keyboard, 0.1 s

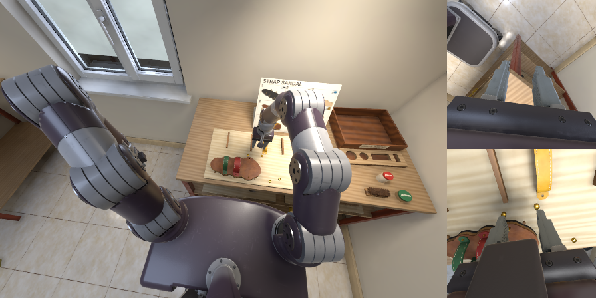R 188 753 466, -1 100 -1, 99 0 -14, 48. L -354 684 295, -1 100 1, -42 -1 91, 38. Base. Camera 849, 0 86 51, 100 0 0

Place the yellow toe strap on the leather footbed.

R> d13 f5 w10
